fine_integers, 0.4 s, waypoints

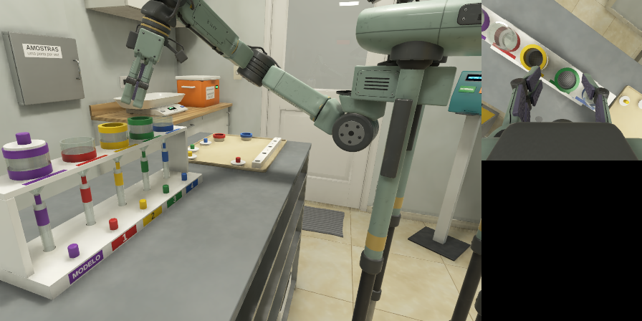R 623 442 271, 23 28 -93, 77 -64 0, 72. Base. Camera 22 837 343, 56 -77 -32, -80 -59 2
62327,44201,27102,-26669,-12482,-4999,7222,0,0,0

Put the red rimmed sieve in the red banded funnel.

67975,30491,25968,-27722,-10186,-5508,7222,-11,-1,0
